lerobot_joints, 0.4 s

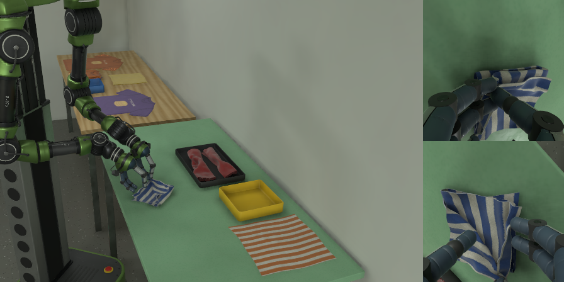R joints -45 -19 105 -60 -48 -103, 421 -27 53, 44 8 -90, -90 7 -43, 38, tips 0 -28 145, 12 27 147, -12 27 147. L joints -30 -24 109 -41 -25 -129, 426 69 51, 42 -15 -89, 89 -12 44, 0, tips 0 5 146, 12 -5 148, -12 0 146. Torso joints 755. Base. Camera 1128 -1476 1014, -24 87 -43, 96 28 3
{"right_j1.pos": -45.4, "right_j2.pos": -18.6, "right_j3.pos": 105.4, "right_j4.pos": -59.8, "right_j5.pos": -47.6, "right_j6.pos": -102.7, "right_grip.pos": 30, "right_thumb_x.pos": 0.0, "right_thumb_y.pos": -27.9, "right_thumb_z.pos": 145.4, "right_index_x.pos": 11.5, "right_index_y.pos": 27.0, "right_index_z.pos": 146.7, "right_middle_x.pos": -11.5, "right_middle_y.pos": 27.4, "right_middle_z.pos": 146.6, "left_j1.pos": -30.0, "left_j2.pos": -24.3, "left_j3.pos": 108.9, "left_j4.pos": -41.0, "left_j5.pos": -25.1, "left_j6.pos": -128.9, "left_grip.pos": 0, "left_thumb_x.pos": 0.0, "left_thumb_y.pos": 5.4, "left_thumb_z.pos": 146.0, "left_index_x.pos": 11.5, "left_index_y.pos": -4.8, "left_index_z.pos": 147.6, "left_middle_x.pos": -11.5, "left_middle_y.pos": -0.1, "left_middle_z.pos": 146.3, "t1.pos": 755.2, "forward.pos": 0.0, "left.pos": 0.0, "turn_left.pos": 0.0}

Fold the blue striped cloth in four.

{"right_j1.pos": -35.0, "right_j2.pos": -12.4, "right_j3.pos": 110.1, "right_j4.pos": -29.3, "right_j5.pos": -51.6, "right_j6.pos": -135.9, "right_grip.pos": 30, "right_thumb_x.pos": 0.0, "right_thumb_y.pos": -27.1, "right_thumb_z.pos": 145.5, "right_index_x.pos": 11.5, "right_index_y.pos": 26.0, "right_index_z.pos": 146.7, "right_middle_x.pos": -11.5, "right_middle_y.pos": 27.5, "right_middle_z.pos": 146.5, "left_j1.pos": -30.0, "left_j2.pos": -24.2, "left_j3.pos": 108.9, "left_j4.pos": -40.9, "left_j5.pos": -25.1, "left_j6.pos": -129.0, "left_grip.pos": 0, "left_thumb_x.pos": 0.0, "left_thumb_y.pos": -9.3, "left_thumb_z.pos": 138.8, "left_index_x.pos": 11.5, "left_index_y.pos": 8.0, "left_index_z.pos": 141.6, "left_middle_x.pos": -11.5, "left_middle_y.pos": 9.6, "left_middle_z.pos": 141.2, "t1.pos": 755.2, "forward.pos": 0.0, "left.pos": 0.1, "turn_left.pos": 0.0}
